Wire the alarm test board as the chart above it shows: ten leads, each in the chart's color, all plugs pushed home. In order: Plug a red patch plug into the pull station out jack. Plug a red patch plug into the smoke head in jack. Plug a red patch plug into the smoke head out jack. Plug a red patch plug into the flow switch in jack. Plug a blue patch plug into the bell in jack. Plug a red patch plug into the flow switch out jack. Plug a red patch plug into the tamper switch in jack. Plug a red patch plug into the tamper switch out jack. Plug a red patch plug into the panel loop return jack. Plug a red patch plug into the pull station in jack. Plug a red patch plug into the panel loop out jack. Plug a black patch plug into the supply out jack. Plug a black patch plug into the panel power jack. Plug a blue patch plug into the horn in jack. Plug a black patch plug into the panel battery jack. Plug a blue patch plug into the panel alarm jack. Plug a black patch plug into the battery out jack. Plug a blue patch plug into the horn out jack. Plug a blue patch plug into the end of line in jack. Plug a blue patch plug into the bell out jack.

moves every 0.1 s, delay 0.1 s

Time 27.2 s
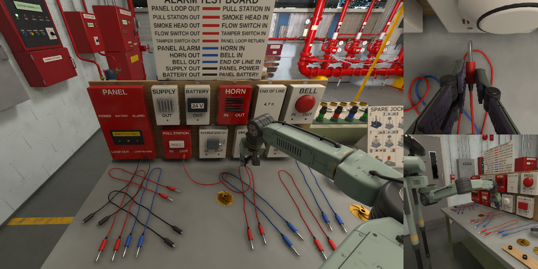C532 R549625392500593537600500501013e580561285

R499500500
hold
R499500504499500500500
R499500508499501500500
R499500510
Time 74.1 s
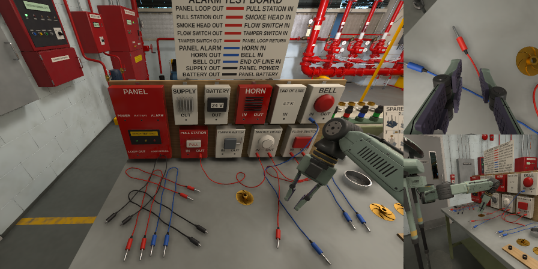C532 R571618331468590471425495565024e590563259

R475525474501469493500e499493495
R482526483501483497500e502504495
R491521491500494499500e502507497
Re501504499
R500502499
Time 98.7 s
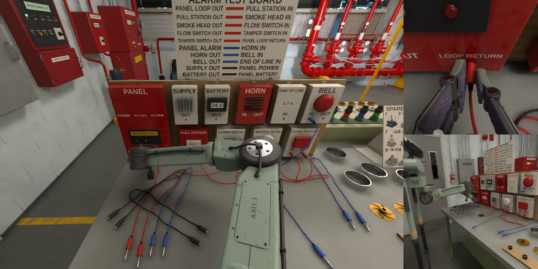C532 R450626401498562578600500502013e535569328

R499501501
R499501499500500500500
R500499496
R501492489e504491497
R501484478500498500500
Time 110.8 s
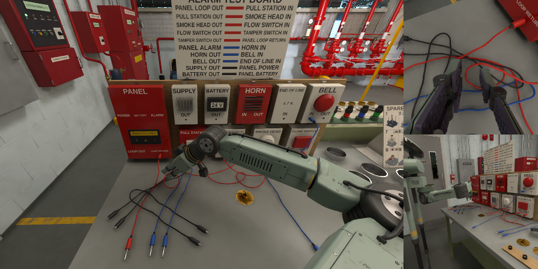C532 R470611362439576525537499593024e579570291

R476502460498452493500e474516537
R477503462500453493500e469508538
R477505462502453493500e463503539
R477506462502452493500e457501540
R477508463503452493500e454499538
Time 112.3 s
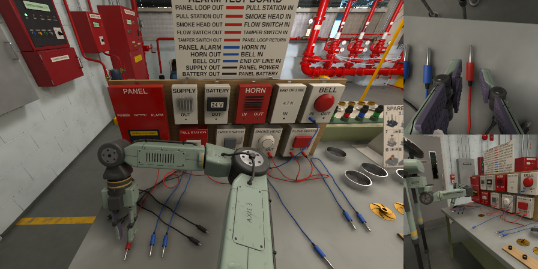C532 R442628317504592461400501492024e530579331

hold
hold
hold
R501510500500501501500
R502520500500502501500
R502522500
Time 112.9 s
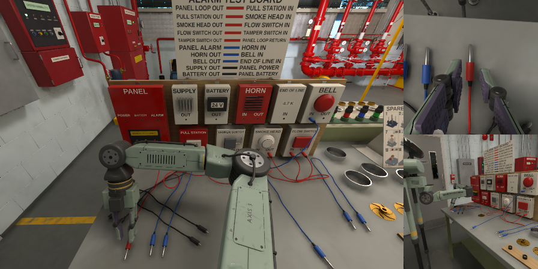C532 R443631317503592461400500493024e531580331

R500515500
R500509500
R500505500
hold
R500503500500500500476
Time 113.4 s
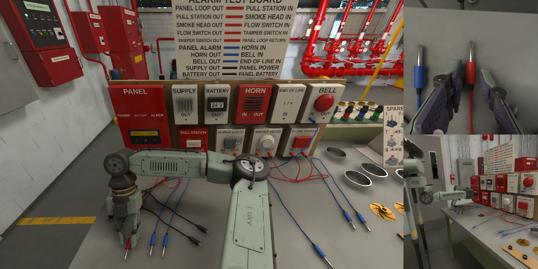C532 R443636317502592461400500494024e531585331

hold
hold
hold
hold
hold
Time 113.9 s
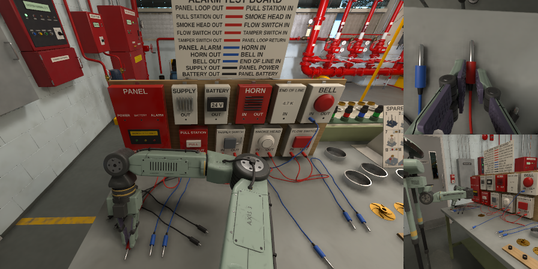C532 R443637317503592461400500494013e531584331

hold
hold
R499490498
R499476497500502501500e501483499
R498460499500508500500e503474498
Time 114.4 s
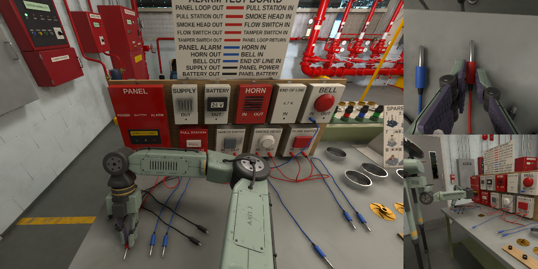C532 R443634316502592461400500494013e532584330

R497451503500516500500e506473496
R495457509500529500500e515475492
R494467514500540500500e523476488
R493477517500546500500e525479486
R492483518500546500500e522479486
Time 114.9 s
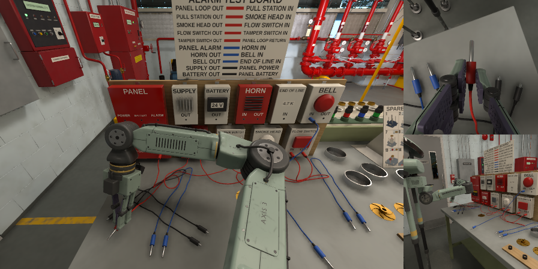C532 R441614320484592465408500540013e538571327

R491487521500547500500e520477485
R491491523500547500500e516474485
R491495525500546500500e510473486
R490498526500546500500e504480491
R489501529500547500500e498486496
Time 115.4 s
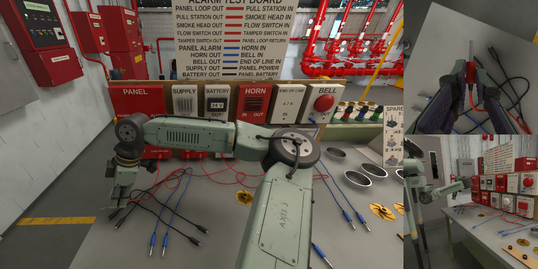C532 R436609332464593488469500595013e546558320

R489503530501547500500e492494502
R488505532501547500500e485501508
R488507532500547500500e479500510
R488509534500547500500e472501513
R488510536500547499500e467500514
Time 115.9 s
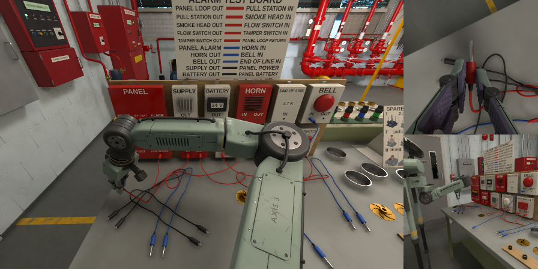C532 R430611348468593518551501586013e541555321

R489511536500546499500e462506516
R490513538501545499500e458506515
R490516543501543499500e456505513
R489518550501539500500e454505511
R491518553500527500500e461510509
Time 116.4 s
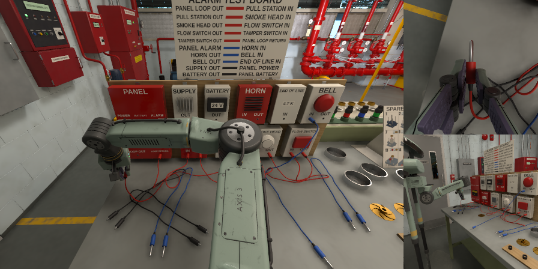C532 R425618369492593535597500523013e521557329

R493517551500514500500e470515507
R496514543501506500500e479514505
R498511530
R500505515
hold
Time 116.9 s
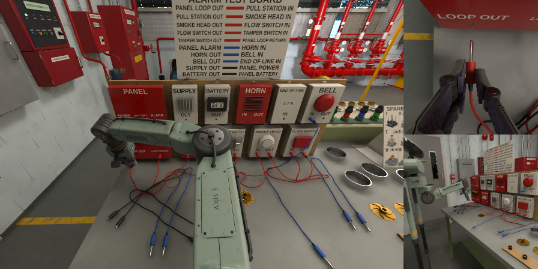C532 R422625391498593537600500504013e506564333

hold
R500500500
R500500501
R500500505499501499500
R499500509499502499500
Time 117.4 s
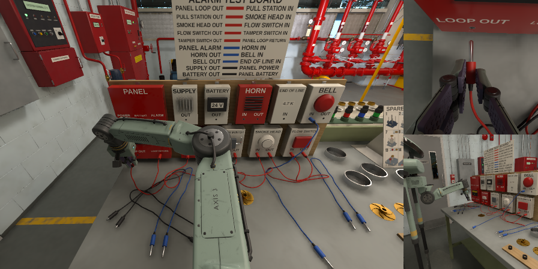C532 R422625392499593537600500503013e506564333

R499500511
R499500510
R500499509504500500500
R500500507508500500500
R500500505514500501500
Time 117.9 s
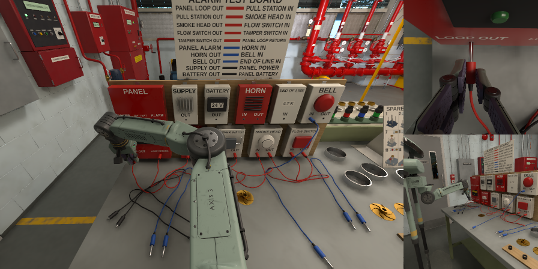C532 R422625396500592539600499502013e503565333

R500500503520500501500e511488497
R500500501523500501500
R500500500524500501500
R501501500522500501500
R501501502519500500500
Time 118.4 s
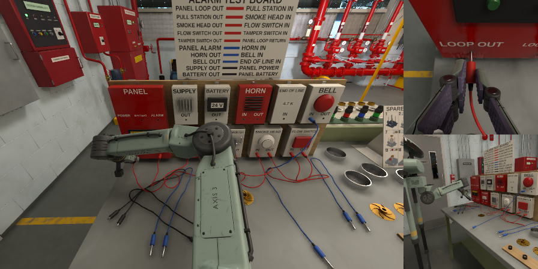C532 R422625397499572570600500502013e508561332

R501501506511500500500e498499500
R502501512
R502501516
R502501520
hold
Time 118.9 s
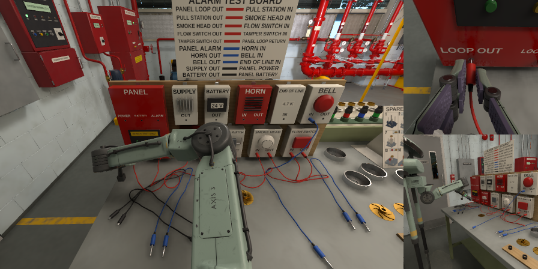C532 R422625400499563578600499502013e507561332

R502502512
hold
hold
hold
hold
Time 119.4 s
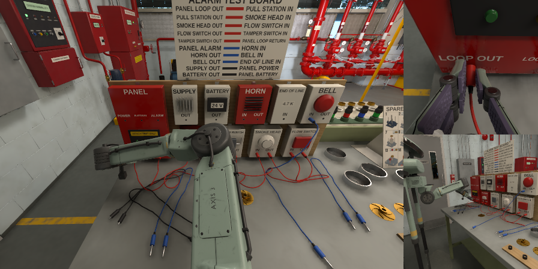C532 R422625402499562579600500502013e507562332

R500501503500501500511
R499501500
R499501499
R499499496
R500492489
R501484479500498500500
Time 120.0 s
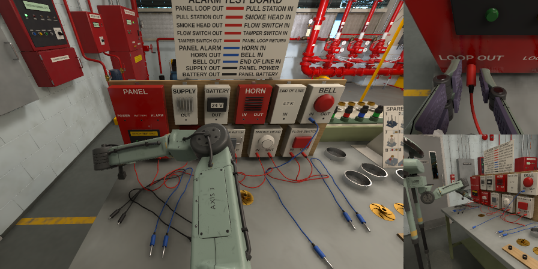C532 R422625400499562579600500501024e507561332

R503477467498488499500e531489494
R505475460496476499500e550489490
R507480461493465498500e567501487
R506485465492458497500e570507483
R505490470493457496500
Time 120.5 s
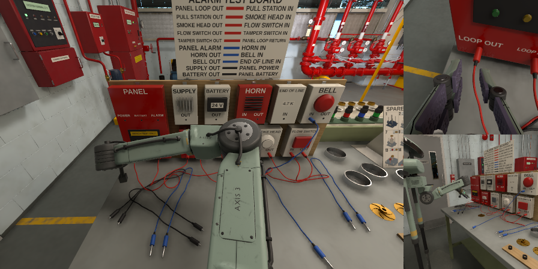C532 R423615384477566571595499532024e526558328

R505492472494457496500
R504494474495459496500
R503496475496460495500
R502497474496459495500e510520500
R502499472497455493500e501526506
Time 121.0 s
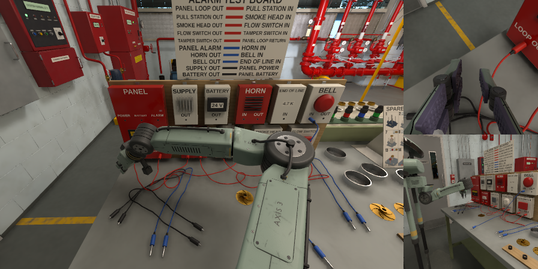C532 R426611370444575534550498587024e546562321

R503501471498453493500e489529512
R502504470499451492500e478526516
R502506471500451492500e470519517
R501508471502451492500e464511517
R502510473503452493500e463507515
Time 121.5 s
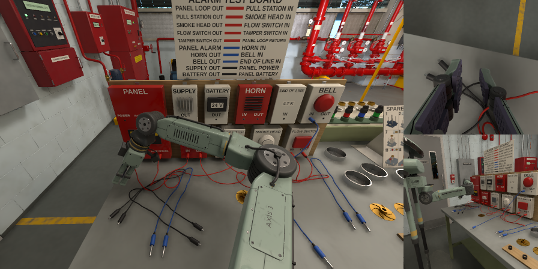C532 R428613354450585480461499592024e537575328

R502512475505452493500e462504513
R502515477506453494500e462502511
R502520476507453495500e465504509
R503525479506460497500e475507506
R502528484503475498500e487509503
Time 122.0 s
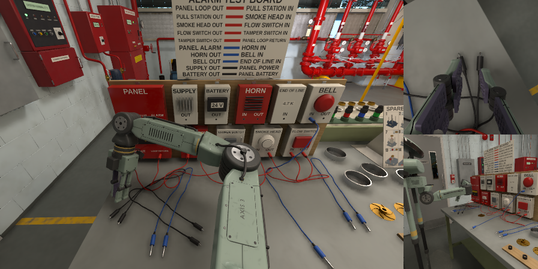C532 R429621341486591462406500533024e520578333

R502525491501489499500
R501514496
hold
R500500500
hold
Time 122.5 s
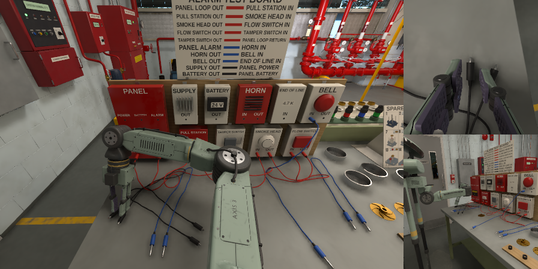C532 R429628338493592462402500518024e519580334

R500504500
R500513500500501500500
R501520500
R501519500
R500514500
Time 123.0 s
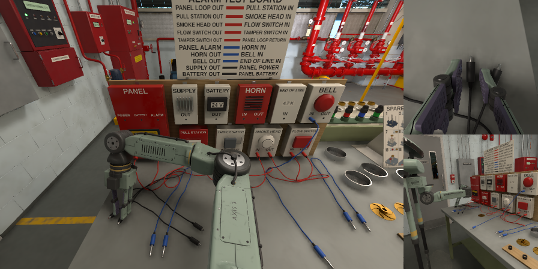C532 R430635338493592462402500519024e520584333

R500508500
R500505500501500500500
R500503500501500500476
hold
hold
